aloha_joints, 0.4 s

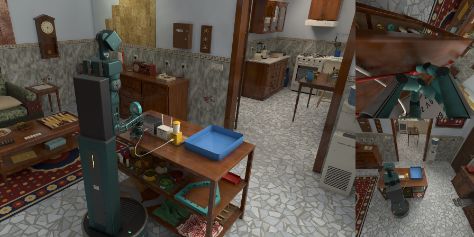R joints 12 -7 108 0 -101 -67, 384 25 9, 37 53 -77, 44 63 64, 20, tips 0 30 106, 10 6 149, -12 7 150. Torso joints 726. Base. Camera -1328 -1089 1040, 85 36 -39, 40 -92 3
[0.204, -0.123, 1.880, 0.000, -1.760, -1.167, 0.14, 0.000, 0.030, 0.106, 0.010, 0.006, 0.149, -0.012, 0.007, 0.150, 0.726, 0.000, 0.000, 0.000]

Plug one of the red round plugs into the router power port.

[0.230, -0.144, 2.055, 0.001, -1.864, -1.157, 0.15, 0.000, 0.030, 0.106, -0.013, -0.008, 0.131, 0.012, -0.007, 0.132, 0.726, 0.000, 0.000, 0.000]
